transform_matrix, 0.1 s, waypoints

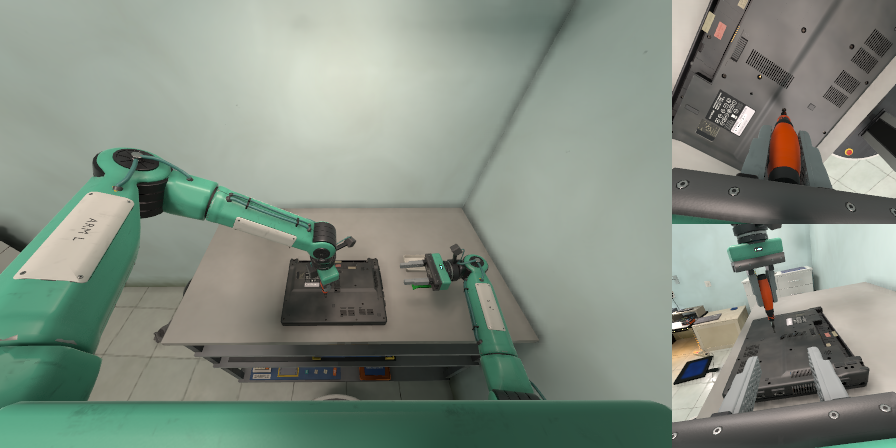R 526 -228 118, -1 99 -12, 100 1 0, 50. L 489 33 123, 0 0 -100, -92 -40 0, 26. Base. Head 0 46. Camera 136 -1 755, 69 0 -72, 0 -100 0
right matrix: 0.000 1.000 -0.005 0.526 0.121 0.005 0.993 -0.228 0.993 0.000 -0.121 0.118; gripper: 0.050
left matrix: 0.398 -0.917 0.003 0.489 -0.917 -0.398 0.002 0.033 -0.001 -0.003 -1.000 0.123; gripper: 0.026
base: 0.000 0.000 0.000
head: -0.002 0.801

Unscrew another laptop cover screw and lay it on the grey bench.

right matrix: -0.001 1.000 -0.005 0.526 0.120 0.005 0.993 -0.228 0.993 0.000 -0.120 0.118
left matrix: 0.466 -0.885 0.001 0.488 -0.885 -0.466 0.003 0.033 -0.002 -0.003 -1.000 0.118; gripper: 0.000
head: 0.009 0.800
